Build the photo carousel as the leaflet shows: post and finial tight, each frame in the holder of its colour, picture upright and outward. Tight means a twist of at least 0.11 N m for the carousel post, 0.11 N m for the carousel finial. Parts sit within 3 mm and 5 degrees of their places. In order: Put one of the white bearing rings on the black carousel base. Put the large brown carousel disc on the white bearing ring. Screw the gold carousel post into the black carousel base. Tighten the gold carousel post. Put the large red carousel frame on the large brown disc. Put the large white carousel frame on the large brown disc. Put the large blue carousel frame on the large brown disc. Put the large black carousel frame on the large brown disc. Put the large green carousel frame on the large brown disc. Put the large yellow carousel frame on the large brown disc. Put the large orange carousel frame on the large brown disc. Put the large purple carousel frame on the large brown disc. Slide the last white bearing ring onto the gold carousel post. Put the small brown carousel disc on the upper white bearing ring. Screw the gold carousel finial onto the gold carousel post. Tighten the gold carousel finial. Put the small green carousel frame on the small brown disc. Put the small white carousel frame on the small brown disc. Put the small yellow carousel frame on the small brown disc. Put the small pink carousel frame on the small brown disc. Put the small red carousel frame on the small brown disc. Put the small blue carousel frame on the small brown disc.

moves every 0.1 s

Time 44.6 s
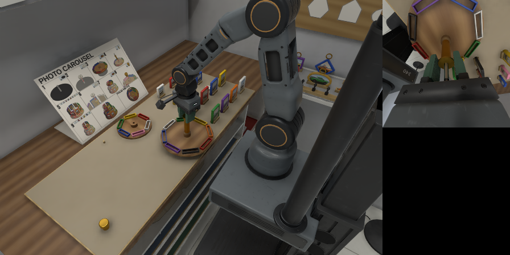C544 R493656433500600501434499575030e543547399

R500500501500511500506
R500500501500524500500
R500500500500540500500
R500500500500551500500
R500500500500556500500
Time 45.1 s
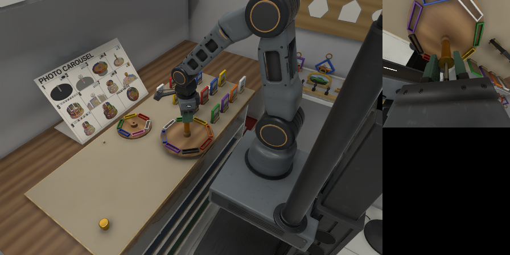C544 R493656433501600502490499599031e543547399

R500500500500557500500
R500500501500558500500
R500500501500557500500
R500500501500557500500
R500500501500556500500
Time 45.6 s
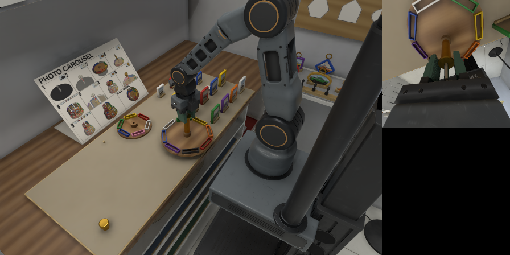C544 R493656433502600500580498560031e542548399

R500500501500557500500
R500500501499557500500
R500500501499557500500
R500500501500558500500
R500500501500557500500
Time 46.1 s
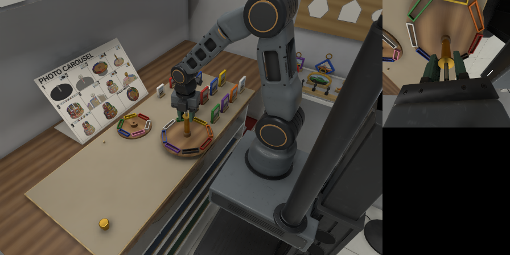C544 R493656433501600498593498462031e542548400

R500500501500558500500
R500500501500557500500
R500500501500556500500
R500500501499557500500
R500500501499555500500
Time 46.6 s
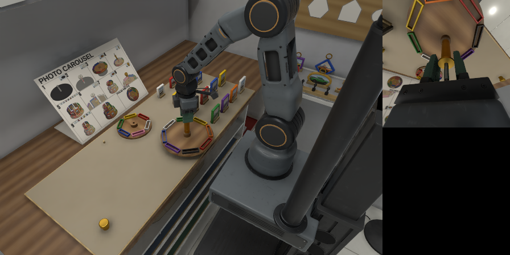C544 R493656433499600498515498401031e543548400

R500500501499546500500
R500500501500533499500
R500500501500518500500
R500500501500507500500
hold
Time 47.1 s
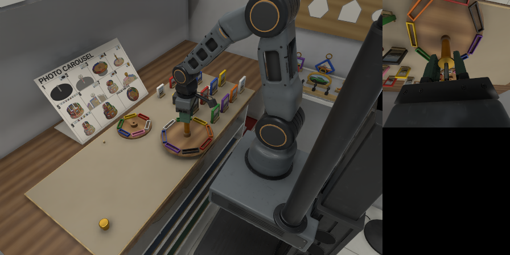C544 R493656433499600499474498403031e543548400

hold
R500500501500499500515
R500500501500499500510
hold
hold
hold
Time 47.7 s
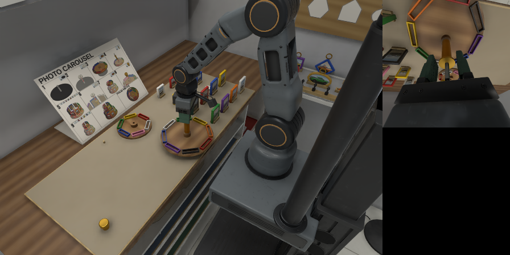C544 R493657433499600499475498403041e543548400

hold
R500500500500498500500
R500500500500489500500
R500500500500476500500
R500500500500460500500
R500500500500449500500
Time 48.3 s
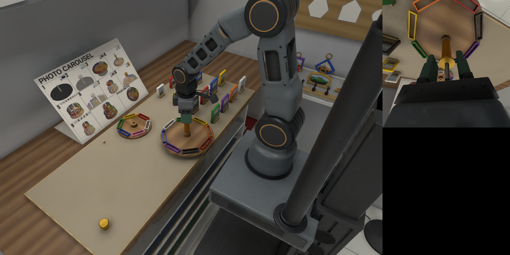C544 R493657433499600498508498400041e543548400

R500500500500445500500
R501500500500442500500
R501500500500442500500
R500500499500442500500
R500500500500443500500
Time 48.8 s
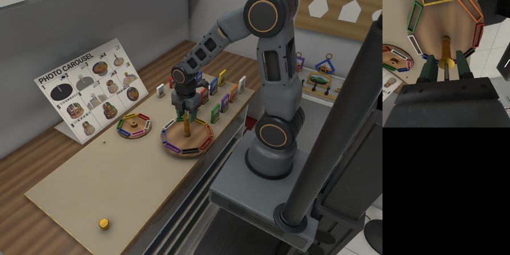C544 R493657433501600498589498455041e542548400

R500500500500443500500
R500500500500442500500
R500500500500442500500
R500500500500443500500
R500500500500443501500
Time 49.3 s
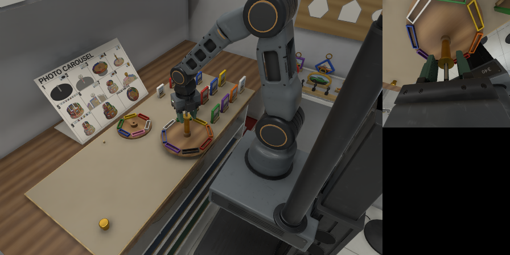C544 R493657433502600500584498553041e542548400

R500500500500442501500
R500500501500443500500
R500500501500443500500
R500500500500442500500
R501500500501442500500
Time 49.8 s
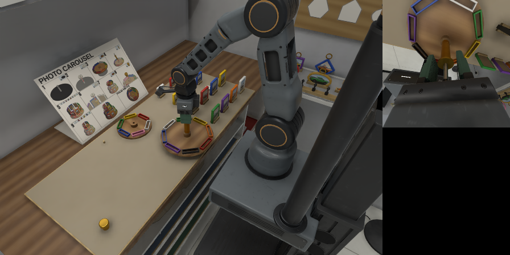C544 R493657433501600501497499600041e543548399

R500500500501442500500
R500500500500442500500
R500500500500442500500
R500500500500443500500
R500500500500442500500
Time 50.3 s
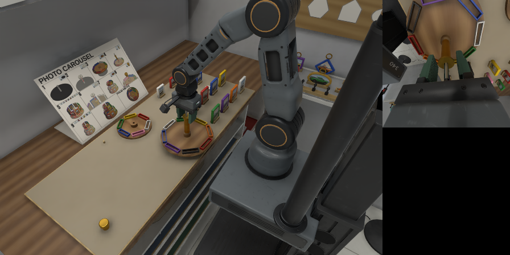C544 R493657433499600502413498548041e543547399

R500500500500442500500
R500500500500445501500
R500500500500455501500
R500500500500466500487
R500500500500481500500
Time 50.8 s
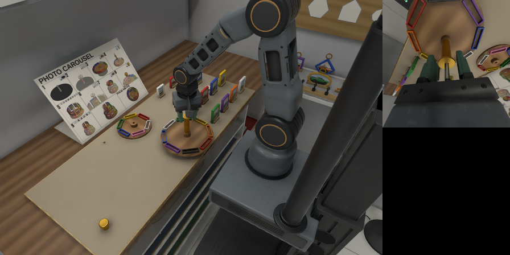C544 R493657433498600500407498464041e543547399

hold
hold
hold
hold
R501500500500502500500
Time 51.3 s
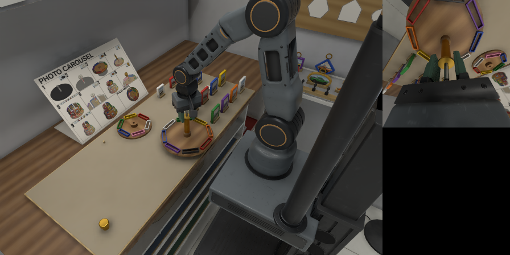C544 R493657433498600500409498458031e543547399

R500500500500512500496
R500500500500525500500
R501500500500540500500
R501500500500551499500
R500500500500556499500
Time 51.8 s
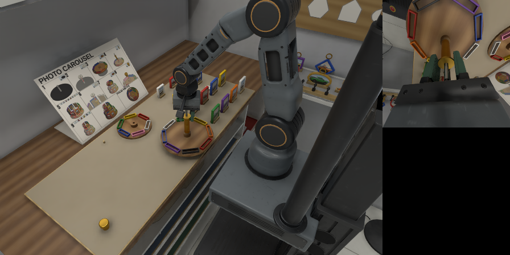C544 R493657433498600501401498510031e543547399

R500500500499558500500
R500500500499558500500
R500500500499558500500
R500500500499558499500
R500500500499559499500
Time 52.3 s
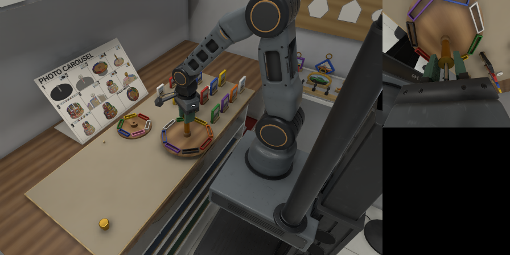C544 R493657433500600502459498591031e543547399

R500500500499558500500
R500500500500557500500
R500500500499558500500
R500500501499559500500
R500500501500558500500
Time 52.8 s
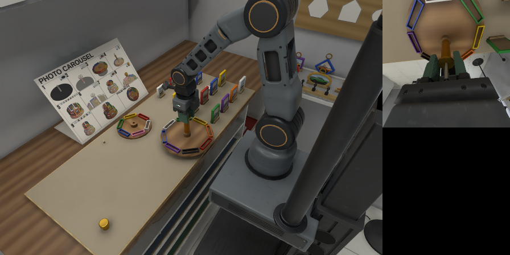C544 R493657433502600501558498582031e542548399

R500500501500559500500
R500500501500558500500
R500500501500558500500
R500500501500557500500
R500500501500558500500
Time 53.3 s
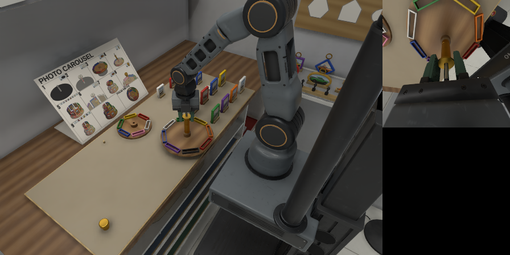C544 R493657433502600499600498491031e542548400

R501500501500559500500
R501500501500558500500
R501500501500558500500
R501500501500558500500
R501500501499558500500
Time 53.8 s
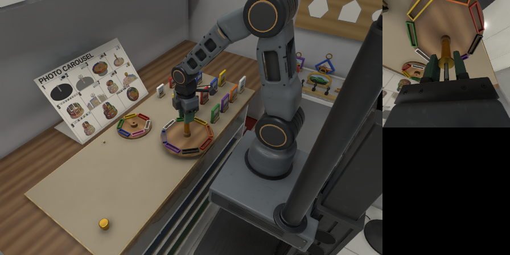C544 R493657433500600498542498409031e542548400

R501500500499557500500
R501500500500546500500
R501500500500534500500
R501500500500519500500
hold
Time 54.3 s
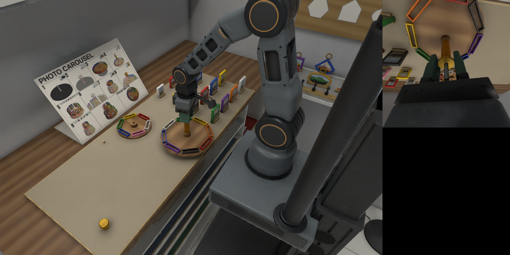C544 R493657433498600499471498404031e543548400

hold
hold
R501500500500500500514
R501500500500500500510
hold
hold
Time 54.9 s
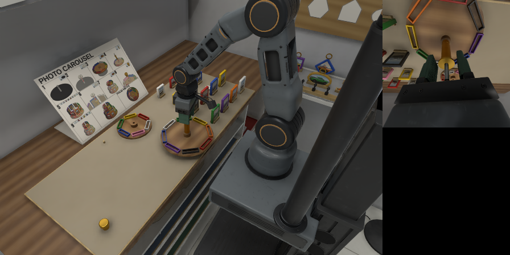C544 R493657433498600499469498405044e543548400

hold
hold
R500500500500493500500
R500500500500482500500
R500500500500468500500
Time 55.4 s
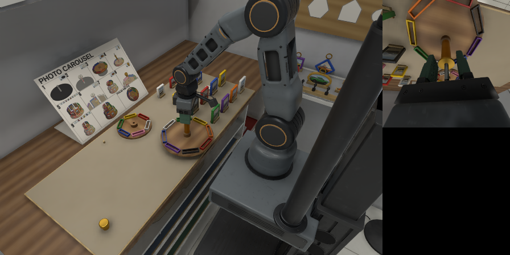C544 R493657433499600498486498401041e543548400

R500500500500454500500
R500500500500445500500
R500500500500442500500
R500500500500443500500
R501500500500442500500
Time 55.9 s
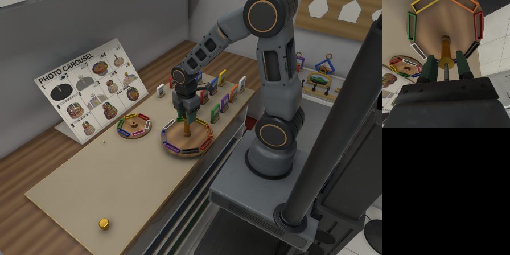C544 R493657433501600498575498434041e542548400

R501500500500442500500
R500500500500442500500
R500500500500442500500
R500500501500441500500
R500500501500442500500
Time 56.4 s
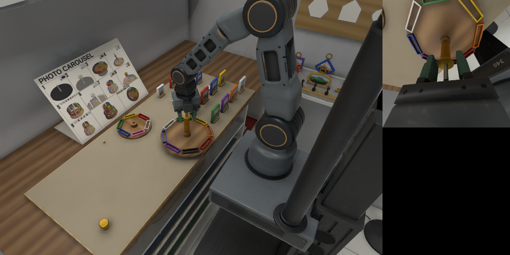C544 R493657433502600499595498532041e542548400

R500500500500442501500
R500500500500441501500
R500499500501441500500
R500499500501442500500
R500500500500442500500
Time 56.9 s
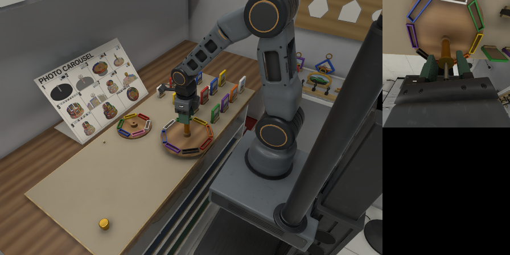C544 R493657433501600502520498598041e543548399

R500500501500442500500
R500500501500442500500
R500500500500442500500
R500500500500442500500
R499500500500442500500
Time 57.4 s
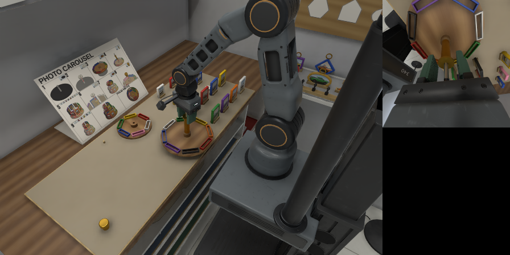C544 R493657433500600501425499566041e543548399

R500500500500442501500
R500500500500442501500
R500500500501442500500
R500500500501448500500
R500500499500459500500
